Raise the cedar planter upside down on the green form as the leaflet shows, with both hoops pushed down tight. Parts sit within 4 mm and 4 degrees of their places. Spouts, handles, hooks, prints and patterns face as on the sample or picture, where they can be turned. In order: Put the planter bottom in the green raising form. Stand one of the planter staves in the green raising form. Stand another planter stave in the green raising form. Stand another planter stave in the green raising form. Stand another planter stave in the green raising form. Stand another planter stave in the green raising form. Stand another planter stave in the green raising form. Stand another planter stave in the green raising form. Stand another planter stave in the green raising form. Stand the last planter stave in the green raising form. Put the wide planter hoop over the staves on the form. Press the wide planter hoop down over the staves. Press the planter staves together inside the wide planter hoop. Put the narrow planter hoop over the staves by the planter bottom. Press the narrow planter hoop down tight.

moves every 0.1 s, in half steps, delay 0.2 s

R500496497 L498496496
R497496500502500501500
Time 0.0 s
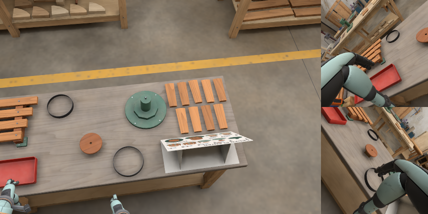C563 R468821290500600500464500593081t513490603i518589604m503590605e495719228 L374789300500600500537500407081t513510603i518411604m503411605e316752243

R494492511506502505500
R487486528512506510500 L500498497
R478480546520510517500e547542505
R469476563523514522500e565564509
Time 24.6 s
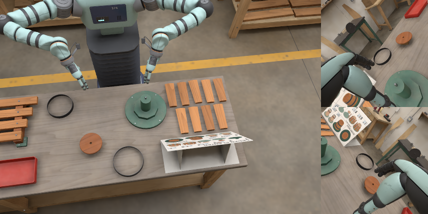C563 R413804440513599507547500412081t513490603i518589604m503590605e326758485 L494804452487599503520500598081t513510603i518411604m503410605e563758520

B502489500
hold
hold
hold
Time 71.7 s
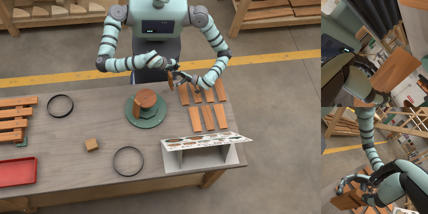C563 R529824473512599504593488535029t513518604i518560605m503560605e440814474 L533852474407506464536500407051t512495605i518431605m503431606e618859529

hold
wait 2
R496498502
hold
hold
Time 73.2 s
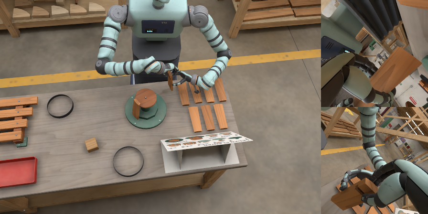C563 R529833473517598505592482536029t513518604i518560605m503560605e438824477 L533852474407506465535500406051t512495605i518431605m503431606e618859529

Rt500505500i500495500m500496500
Ri500495500m500496500
Rt500504500i500494500m500496500
Rt500504500i500494500m500496500
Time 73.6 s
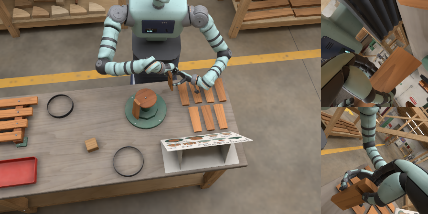C563 R529833473517598505592482536022t513522604i518556605m503557605e438824477 L533852474407505465535500406051t512495605i518431605m503431606e618859529

Ri500494500m500496500
Rt500504500i500494500m500496500
Rt500499500i500499499m500496500
Rm500496500
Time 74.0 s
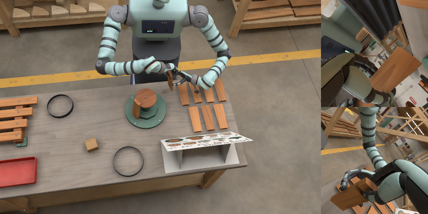C563 R530833473517598505592482536014t513525605i518550606m503552605e438824477 L533852474407505465535500406051t513495605i518431605m503431606e618859529

Rm500495500 Lt500498500i500502500m500502500
Rm500495500 Lt500498500i500502500m500503500
Rt500502500i500501500m500499500 Lt500496500i500505500m500505500
Rt500509498i499497499m500499499 Lt500495500i500505500m500505500
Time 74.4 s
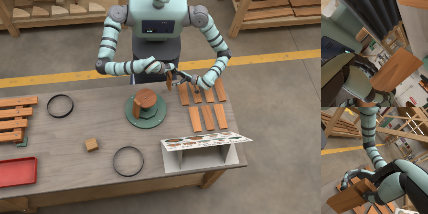C563 R530833473517598505592482536014t513522605i518550605m503548606e438824477 L533852474407505465535500406046t513492605i517434605m503433606e618859529

Rt501515496i499493498m500498498 Li500505500m500506500
Rt501517494i499490496m500495497 Lt500495500i500505500m500506500
Rt501515495 Lt500495500i500505500m500506500
Rt501515495i500489496m501494497 Lt500495500i500505500m500506500
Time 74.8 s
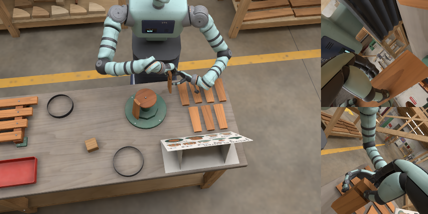C563 R530833473517598505592482536011t513526604i517550605m503548605e438824477 L533852474407505465535500406035t513487605i517440605m503440606e618859529

Lt500495500i500505500m500501500
Ri500490497 Lt500495500i500505500
Lt500494500i500506500
L514496509501498498500t500494500i500506500
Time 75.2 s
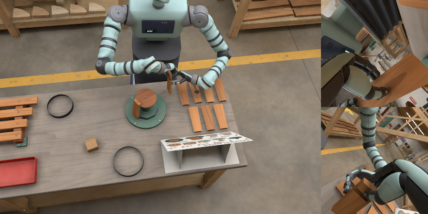C563 R529833473517598505592482536010t513526604i518549605m504548605e438824477 L533852474407505465535500406025t513482605i517446605m503443606e618859529

L536496516504496498500t500494500i500506500
R503498490500508500500 L537496515512492495500t500494500i500506500
R507498469501518498500 L524498509520486488500t500494500i500506500
R511500449501526498500 L512500502525482485500t500494500i500506500
